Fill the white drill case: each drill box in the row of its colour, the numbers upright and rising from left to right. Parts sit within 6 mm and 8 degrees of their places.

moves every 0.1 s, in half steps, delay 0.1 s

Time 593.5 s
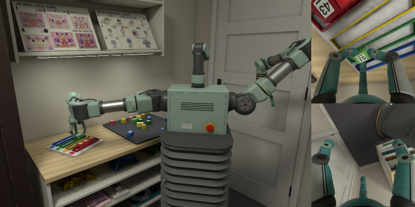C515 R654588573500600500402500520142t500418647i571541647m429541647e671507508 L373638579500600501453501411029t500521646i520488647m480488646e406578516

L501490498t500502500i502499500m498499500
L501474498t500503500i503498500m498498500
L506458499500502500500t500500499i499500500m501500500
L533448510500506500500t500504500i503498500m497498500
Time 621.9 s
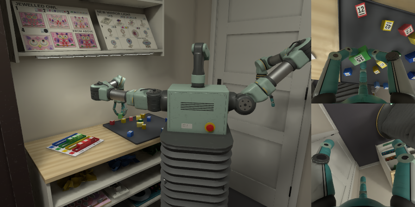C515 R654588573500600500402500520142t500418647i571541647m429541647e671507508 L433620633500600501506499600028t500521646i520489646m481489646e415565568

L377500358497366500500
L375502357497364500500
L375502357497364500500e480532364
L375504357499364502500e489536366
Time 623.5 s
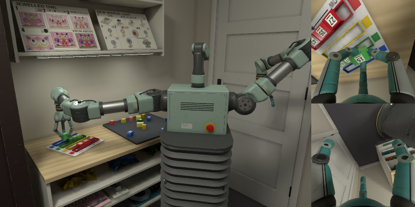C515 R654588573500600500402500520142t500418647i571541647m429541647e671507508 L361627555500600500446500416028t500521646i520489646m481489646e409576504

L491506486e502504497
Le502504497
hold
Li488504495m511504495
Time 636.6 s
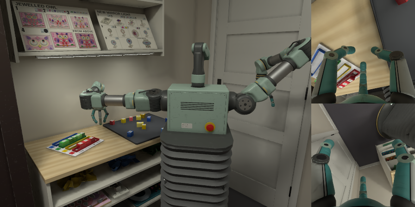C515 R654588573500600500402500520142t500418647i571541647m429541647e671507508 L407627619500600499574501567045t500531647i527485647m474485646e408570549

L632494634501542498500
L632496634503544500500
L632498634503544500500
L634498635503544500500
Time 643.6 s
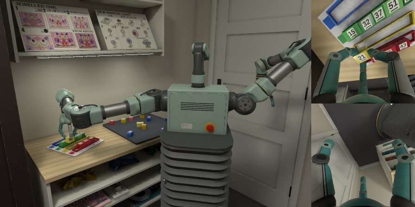C515 R654588573500600500402500520142t500418647i571541647m429541647e671507509 L373628549500600500549499587028t500522646i519489646m480489646e413579492

hold
L502498497
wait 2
Li488505495m511504496
hold
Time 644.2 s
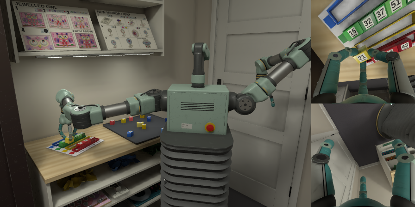C515 R654588573500600500402500520142t500418647i571541647m429541647e671507509 L373628548500600500549500587028t500522646i519489646m480489646e413579492

hold
L501496498
L502496501
hold
hold
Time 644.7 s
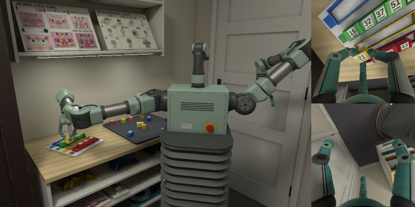C515 R654588573500600500402500520142t500418647i571541647m429541647e671507509 L373628549500600500549500587028t500521646i519488646m480488646e413579492

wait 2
L503500500
L503502502499500502500
L503510502
L502518501
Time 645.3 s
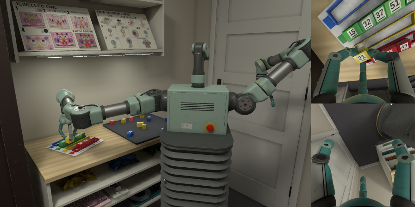C515 R654588573500600500402500520142t500418647i571541647m429541647e671507509 L373628549500600500549500587028t500521646i519488646m480488646e413580492

L500526500e501504498
L501532498
L501532496
L501530496
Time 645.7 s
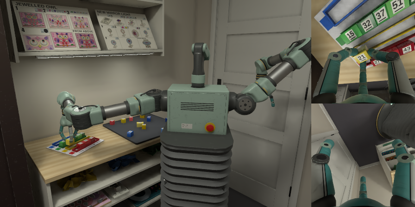C515 R654588573500600500402500520142t500418647i571541647m429541647e671507508 L373633549499600499549501587028t500521646i519488646m480488646e413581492

L501524496500500500500
L501518496
L500512497
L500506497
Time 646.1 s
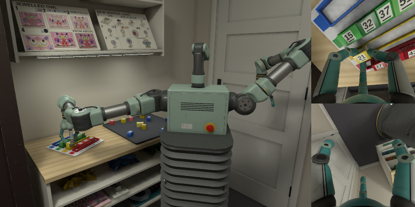C515 R654588573500600500402500520142t500418647i571541647m429541647e671507508 L373637549500600499549501587028t500521646i519488646m480488646e413582492

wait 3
Lt500497499i494502498m506502498
L500496497t500499500i499500500m501500500
L500494497t500502500i501499500m499499500
L500490497t500503500i502499500m498499500
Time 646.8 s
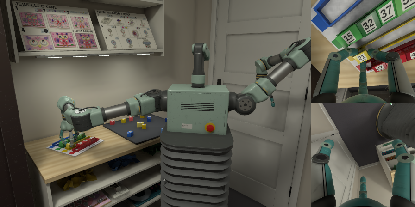C515 R654588573500600500402500520142t500418647i571541647m429541647e671507508 L373638549500600499549501587030t500522646i520488647m479488647e413583492

L501476498t500503500i503499500m498499500
L506458502500504500500t500499500i500500499m501500500
L533448520500522500500t500505500i505497500m496498500
L563448543500546500500t500506500e493472510
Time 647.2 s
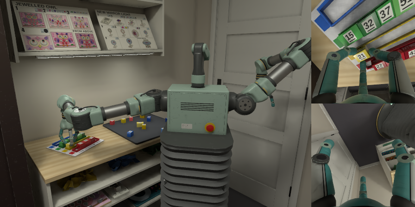C515 R654588573500600500402500520142t500418647i571541647m429541647e671507508 L373635549500600499549501587035t500524646i522487646m477487647e413581492

L599458571500574500500m496498500e490478520
L626470592500594500500i502499500e486482532
L642478604501608498500e481484548
L651484608500612497500e476482565
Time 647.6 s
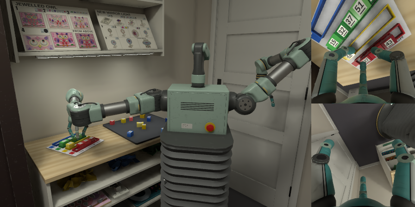C515 R654588573500600500402500520142t500418647i571541647m429541647e671507509 L388628560499600499578501562045t500530646i526484647m474485647e411576496

L653488609500614497500e473482585
L653492609500616497500e472484602
L653494609500616497500e473482621
L655494611501616498500e480486638
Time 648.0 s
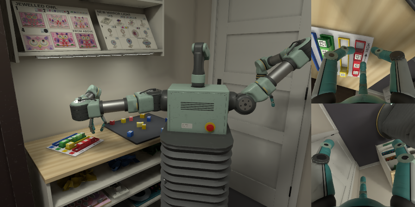C515 R654588573500600500402500520142t500418647i571541647m429541647e671507509 L408627575499600499599501513045t500530646i526484647m474485647e408574506

L655496611501616498500
L655498611501616498500
L653500609501616498500
L653502609501614498500
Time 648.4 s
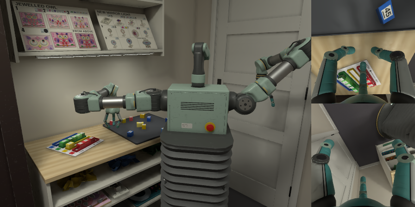C515 R654588573500600500402500520142t500418647i571541647m429541647e671507508 L435626595499600500584501446045t500530646i527484647m474485647e406570535

L655504611501614498500
L653506609501614498500
L642510601501606498500
L626512589501594498500
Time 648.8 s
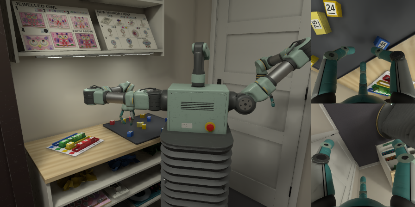C515 R654588573500600500402500520142t500418647i571541647m429541647e671507508 L458628612499600500537500407045t500530646i527484647m474485647e413568563

L599514568501574498500
L572514550501554498500
L545512530500534500500
L525510517500520500500
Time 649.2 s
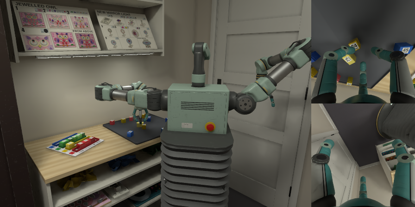C515 R654588573500600500402500520142t500418647i571541647m429541647e671507508 L474630623500600500498500400045t500530646i527484647m474485647e421568578

L512506507
hold
hold
hold
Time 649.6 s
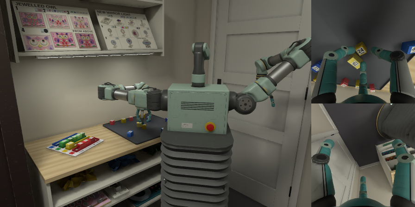C515 R654588573500600500402500520142t500418647i571541647m429541647e671507508 L476631625500600500492500400045t500530646i527484647m474485647e422568580

hold
L504504498501496498500
L507510500501492498500
L507518500
L506524499
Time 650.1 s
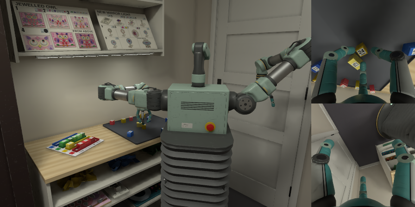C515 R654588573500600500402500520142t500418647i571541647m429541647e671507508 L477632625500600500494500400045t500530646i527484647m474485647e422569580

L501528498
L500528497t500497500i497502500m504502500
L500524497t500489500i490506500m511506500
L500518497i490506500
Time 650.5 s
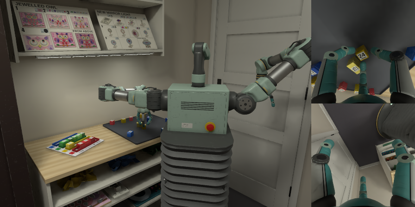C515 R654588573500600500402500520142t500418647i571541647m429541647e671507508 L477637625500600500496500400042t500529646i525485647m475486647e423570581

L501510498t500489501i490506500m510506500
Lt500501499i498501498m502501498
Lt500500498i494502496m506503496
Lt500498497i490504494m511505494
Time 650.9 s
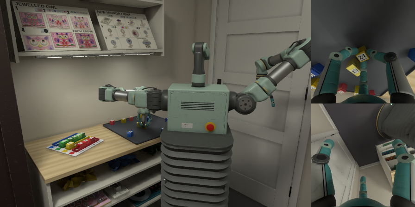C515 R654588573500600500402500520142t500418647i571541647m429541647e671507508 L477639625500600501496501400027t500520646i520490647m480490647e423571581

hold
hold
L500476497m510503496
L498452496500498500500
L489424491500492500500
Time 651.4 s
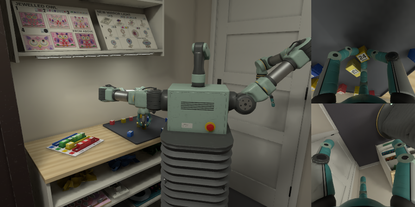C515 R654588573500600500402500520142t500418647i571541647m429541647e671507508 L477639625500600500495500400025t500519645i520491645m481492646e423571581

L475408481500480500500
L437418454500450500500
L397440427500420500500m510502496
L366464402499396502500
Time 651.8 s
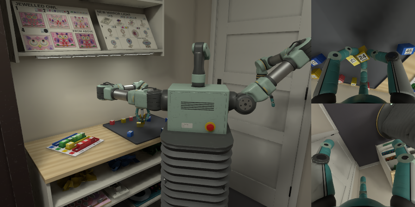C515 R654588573500600500402500520142t500418647i571541647m429541647e671507508 L474627623500600500505500400025t500519645i520491645m481492646e420567577

L350478393499384502500
L345486389499380502500e445518325
Re499504504 L345490389500378500500e459526323
L347494388500378500500e474530324
